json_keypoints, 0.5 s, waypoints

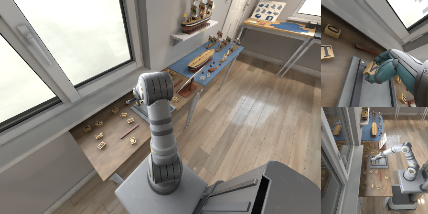R 489 -223 74, -1 0 -100, 90 -45 -1, 34, tips 13 16 104, 18 62 105, 4 62 105. Base. Head -48 50. Camera -9 101 699, 43 -48 -76, -75 -67 0
{"arm": {"points": [490.4, -223.7, 194.1, 465.1, -211.5, 74.4, 513.1, -235.5, 73.8], "thumb": [12.7, 15.8, 104.4], "index": [17.9, 61.8, 105.4], "middle": [3.9, 62.4, 105.2]}, "base": [0.0, 0.0, 0.000], "head": [-0.843, 0.865]}

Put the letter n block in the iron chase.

{"arm": {"points": [466.5, -332.1, 196.1, 446.6, -330.7, 76.2, 485.4, -332.7, 76.1], "thumb": [13.7, 25.5, 102.9], "index": [17.7, 56.8, 104.5], "middle": [3.8, 58.9, 104.2]}, "head": [-0.842, 0.864]}
